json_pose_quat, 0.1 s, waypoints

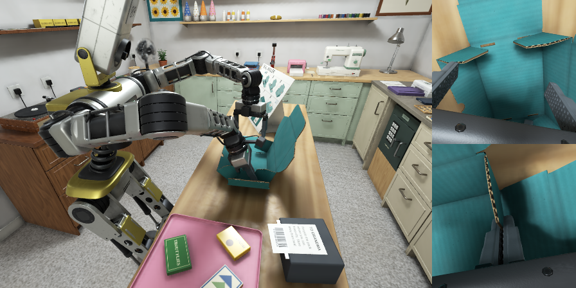R 534 -67 33, 45 -4 -89, -10 -100 0, 2. L 525 123 114, 3 -6 -100, 87 -49 5, 109. Base. Camera 465 -660 514, -9 86 -51, 100 9 -2
{"right": {"position": [0.534, -0.067, 0.033], "rotation": [0.010, 0.972, -0.049, 0.232], "gripper": 0.002}, "left": {"position": [0.525, 0.123, 0.114], "rotation": [0.031, 0.863, 0.504, -0.003], "gripper": 0.109}, "base": [0.000, 0.000, 0.000]}

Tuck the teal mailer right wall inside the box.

{"right": {"position": [0.534, -0.067, 0.031], "rotation": [0.012, 0.971, -0.049, 0.232], "gripper": 0.000}, "left": {"position": [0.524, 0.145, 0.112], "rotation": [0.002, 0.743, 0.669, -0.001], "gripper": 0.110}}
